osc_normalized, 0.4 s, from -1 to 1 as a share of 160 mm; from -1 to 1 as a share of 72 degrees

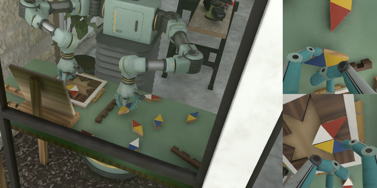R 432 -179 55, 0 -1 -100, 61 -79 1, 53, tips 0 28 102, 33 19 147, -33 19 147. L 495 144 50, 0 0 -100, 100 6 0, 43, tips 0 -29 102, 26 -14 147, -27 -14 147. Base. Camera 1637 435 989, -80 -16 -58, -27 95 12

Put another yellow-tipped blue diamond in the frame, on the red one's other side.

[-0.016, -0.602, 0.042, 0.000, -0.003, -0.198, 0.25, 0.000, 0.000, 0.000, 0.000, 0.000, 0.000, 0.000, 0.000, 0.000, -0.183, -0.617, 0.065, -0.006, 0.007, -0.502, 0.61, 0.000, 0.000, 0.000, 0.000, 0.000, 0.000, 0.000, 0.000, 0.000, 0.000, 0.000, 0.000]
